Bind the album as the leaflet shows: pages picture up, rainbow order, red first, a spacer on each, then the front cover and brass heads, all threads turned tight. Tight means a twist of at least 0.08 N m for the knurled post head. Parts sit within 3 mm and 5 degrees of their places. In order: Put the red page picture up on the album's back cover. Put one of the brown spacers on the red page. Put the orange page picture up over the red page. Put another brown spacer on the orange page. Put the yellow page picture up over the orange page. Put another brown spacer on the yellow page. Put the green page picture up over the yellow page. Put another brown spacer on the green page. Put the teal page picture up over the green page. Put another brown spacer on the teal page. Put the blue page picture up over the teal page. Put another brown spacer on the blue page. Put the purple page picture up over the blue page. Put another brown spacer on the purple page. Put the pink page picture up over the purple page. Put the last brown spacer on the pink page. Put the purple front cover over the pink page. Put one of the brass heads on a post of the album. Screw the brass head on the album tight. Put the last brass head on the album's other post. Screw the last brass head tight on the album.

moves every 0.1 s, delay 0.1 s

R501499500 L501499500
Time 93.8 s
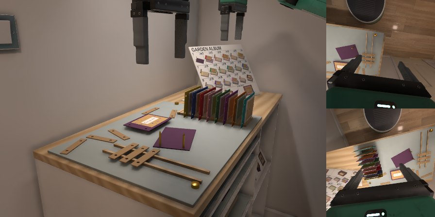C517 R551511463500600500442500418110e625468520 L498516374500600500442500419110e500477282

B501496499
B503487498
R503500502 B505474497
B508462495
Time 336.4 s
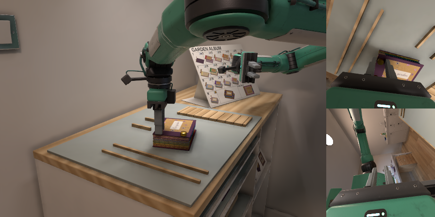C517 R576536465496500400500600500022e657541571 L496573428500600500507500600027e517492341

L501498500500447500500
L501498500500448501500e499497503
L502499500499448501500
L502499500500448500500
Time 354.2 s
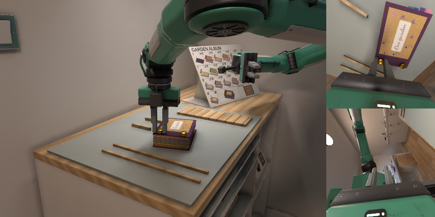C517 R576536465496500400500600500022e657541571 L496574428500600500597500477018e517491342

L502499501500522500500
L502499501500542500500
L502499501500551500500e499498502
L502499500500552500500
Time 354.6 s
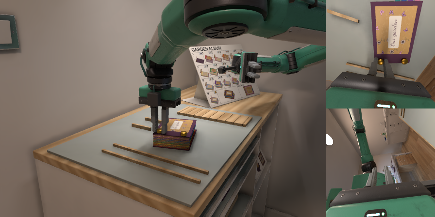C517 R576536465496500400500600500022e657541571 L496574429500600500585500447018e517491342

L502499500500552499500
L502499500500552499500e499500502
L502499500500553500500
L502499500500553500500
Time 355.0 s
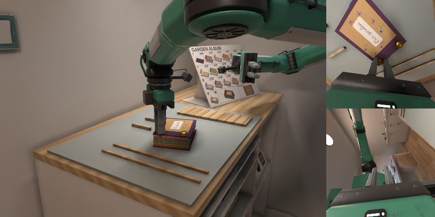C517 R576537465496500400500600500022e657541571 L496574429500600500522500402018e517491342

L502499500500552499500e498501504
L501499500500552499500
L501499500500553500500e498500505
L501499500500553500500
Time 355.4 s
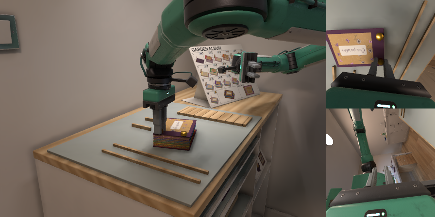C517 R576536465496500400500600500022e657541571 L496574429500600500445500416018e517492342

L501499500500552500500e499500502
L501499500500552500500
L501499500500553500500e499499502
L501499500500552499500
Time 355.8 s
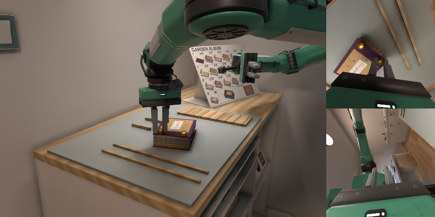C517 R576536465496500400500600500022e657541571 L496574429500600500402500482018e517492342

L501499500500552499500
L501499500500552500500e499500502
L502499500500552500500
L501499500500553500500
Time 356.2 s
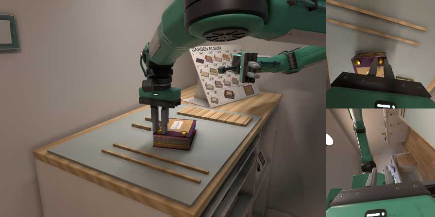C517 R576537465496500400500600500022e657541571 L496574429500600500418500557018e517492342

L501499500500553499500e499498502
L501499500500552499500
L501499500500552500500
L502499500500552500500e499500502
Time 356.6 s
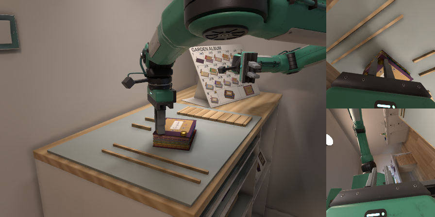C517 R576537465496500400500600500022e657541571 L496574429501600500484500599018e517492342

L502499500500552500500
L502499500500553500500
L502499500500553499500e499498502
L502499500500549499500
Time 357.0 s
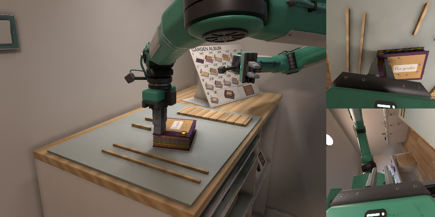C517 R576536465496500400500600500022e657541571 L496574429500600499559500580018e517493341

L502499500500530500500
hold
hold
L502499500500500500500
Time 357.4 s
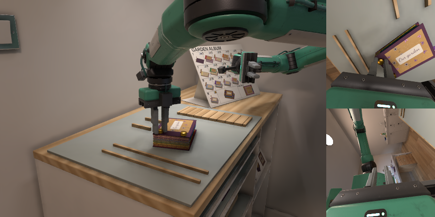C517 R576536465496500400500600500022e657541571 L496574429500600499589500545018e517492342

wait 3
L502499500500500500510
L502499500500500500509
hold
hold
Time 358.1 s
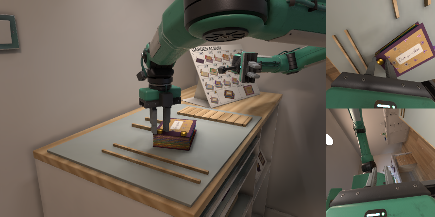C517 R576536465496500400500600500022e657541571 L496574429500600499589500545027e517492342

hold
L501499501500487500500
L501499501500466500500
L501498500500453500500e499498502
L501498500500449501500
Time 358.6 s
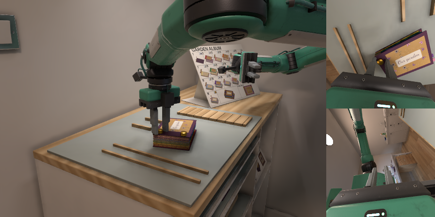C517 R576536465496500400500600500022e657541571 L496574429500600499576500565027e517493342

L501498500500449501500
L502499500500449500500e499499502
L501498500500449500500
L501498500500448501500
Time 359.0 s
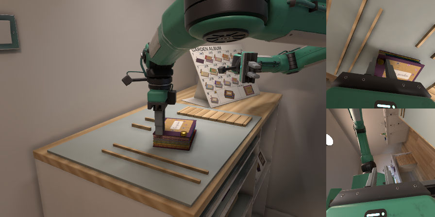C517 R576536465496500400500600500022e657541571 L496574429501600500509500600027e517492341

L501499500499449501500e499497502
L501499501500449500500
L501499501500449500500
L502499499499449500500e499498502
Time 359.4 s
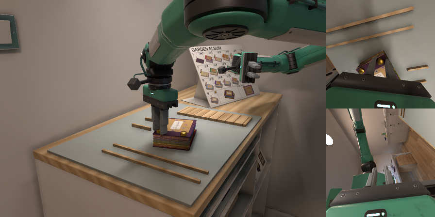C517 R576537465496500400500600500022e657541571 L496574429500600500436500577027e517492342

L502499499499449501500
L502498501500448501500
L501498501500448501500e499498502
L501499500500449500500
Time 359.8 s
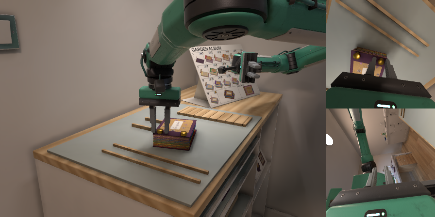C517 R576536465496500400500600500022e657541571 L496574429500600500400500509027e517492342

L501499500500449500500
L501499500500449500500e499499502
L501499500500449501500
L502498500500449501500
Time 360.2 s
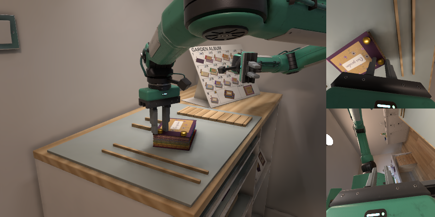C517 R576536465496500400500600500022e657541571 L496574429500600500423500436027e517491342

L502498500500449500500e499499502
L501499500500449500500
L501499500500449501500e499499502
L501499500500449501500
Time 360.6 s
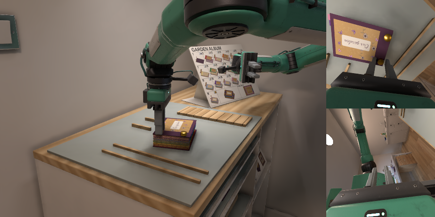C517 R576536465496500400500600500022e657541571 L496574429500600500490500401027e517491342

L501498500500449500500e499498503
L501498500500449500500
L502498500500449501500
L502499500500449501500e499497503
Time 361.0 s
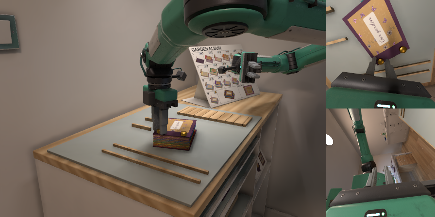C517 R576537465496500400500600500022e657541571 L496573429500600500562500422027e517491342

L501499500500458500500
L501499500500473500500
L502499500500486500500
hold
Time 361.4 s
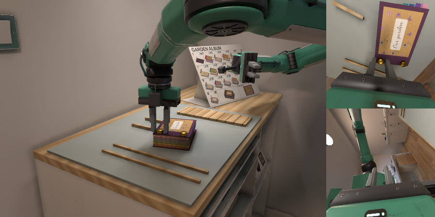C517 R576536465496500400500600500022e657541571 L496574429500600500596500472027e517491342

hold
L501499500500500500473
hold
hold
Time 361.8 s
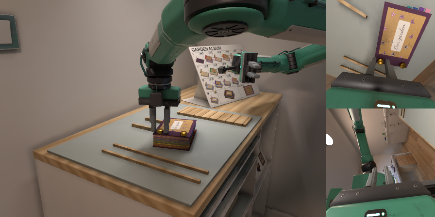C517 R576536465496500400500600500022e657541571 L496573429501600500597499476022e517491342

hold
hold
L502499501500514501500
L502499501500535500500
L502499501500547500500e498499505
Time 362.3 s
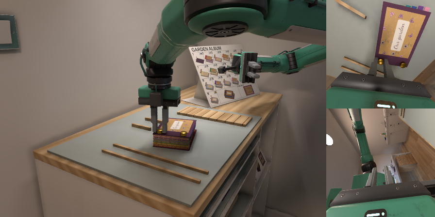C517 R576536465496500400500600500022e657541571 L496573429500600500595500468018e517491342

L502499501500551500500
L502499501500551499500
L502499500500551499500e499500502
L502500500500551499500
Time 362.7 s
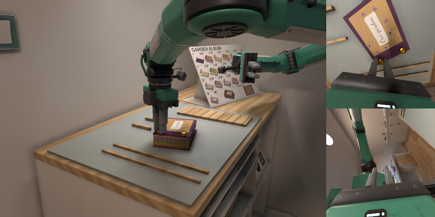C517 R576537465496500400500600500022e657541571 L496573429500600499548500412018e517491342

L502500500500552500500
L502500500500552500500e499500502
L502500500500551499500
L502500500500550499500
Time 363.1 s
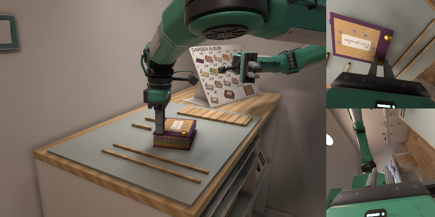C517 R576537465496500400500600500022e657541571 L496574429500600500472500404018e517491342

L502500500500551500500e499501502
L502500500500552500500
L502500501500551499500e498498505
L502500501500551499500
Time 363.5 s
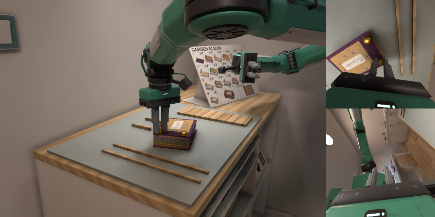C517 R576537465496500400500600500022e657541571 L496574429500600500413500451018e517492342

L502500500500551500500
L502501500500552500500
L502501500500551499500e499499502
L502501500500551499500
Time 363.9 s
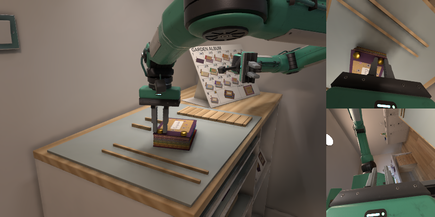C517 R576536465496500400500600500022e657541571 L496574429500600500404500527018e517492342

L502501500500551499500
L502501500500551499500e498501504
L502501500500551500500
L502501500500551500500
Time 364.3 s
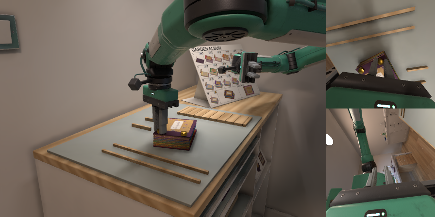C517 R576536465496500400500600500022e657541571 L496574429500600500450500587018e517492342

L502501500500551499500e499500502
L502501500500551499500
L502501500500552500500
L502501500500551500500e499499502
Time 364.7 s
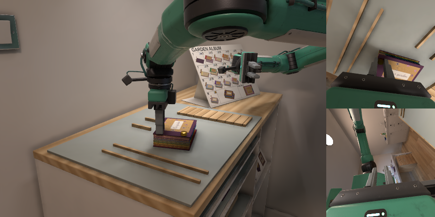C517 R576537465496500400500600500022e657541571 L496574429500600499526500597018e517492342

L502501500500551499500
L501501500500542499500
L501501501500527500500
L501501500500514500500
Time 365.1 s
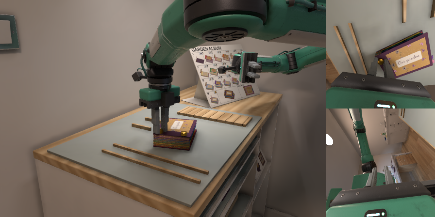C517 R576536465496500400500600500022e657541571 L496574429500600499583500556018e517492342

L502501500500506500500
hold
hold
hold
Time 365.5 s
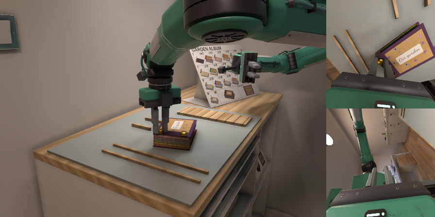C517 R576536465496500400500600500022e657541571 L496574429500600499590501544018e517493342

L501501500500500500532
hold
hold
hold
L502497501
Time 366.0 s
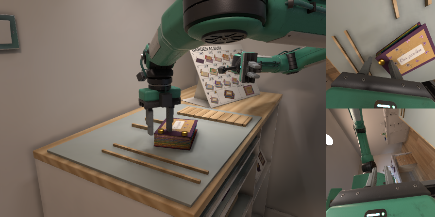C517 R576537465496500400500600500022e657541571 L496574429500600499590500544050e517493342

L502490501
L503481500e501491500
L508469499
L515460500
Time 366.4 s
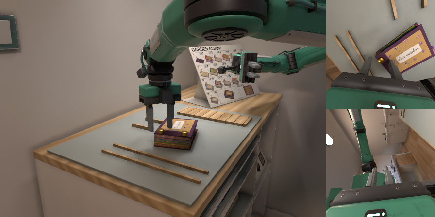C517 R576536466496500400500600500022e657541571 L496570429500600499590500544050e517491341

L524459500
L530462500500500499500
L529466500
L526471500e503490498
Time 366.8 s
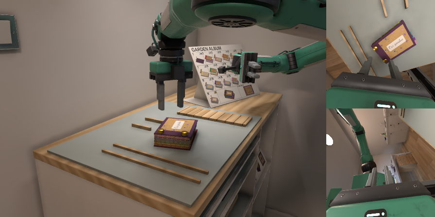C517 R576536465496500400500600500022e657541571 L505554428500600499590500544050e520488337

L519480500
L512488500
L506494501
hold
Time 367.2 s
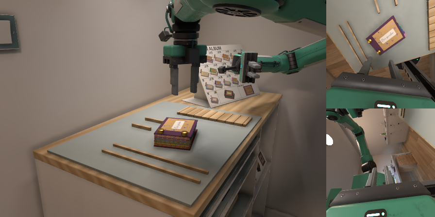C517 R576536466496500400500600500022e657541571 L513545428500600499590500544050e521485336

L501499500
hold
hold
hold
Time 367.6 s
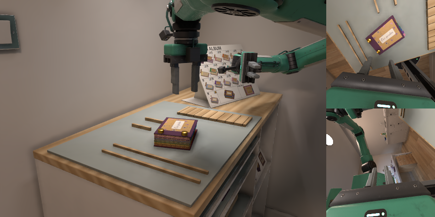C517 R576537465496500400500600500022e657541571 L514544428501600499590500544050e521485336

hold
hold
hold
hold
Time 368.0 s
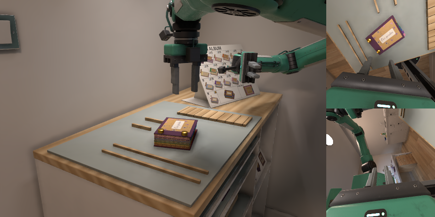C517 R576536465496500400500600500022e657541571 L514544428501600499590500544050e521485336

hold
hold
hold
hold
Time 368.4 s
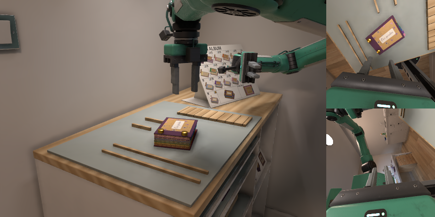C517 R576536465496500400500600500022e657541571 L514544428501600499590500544050e521485336

done
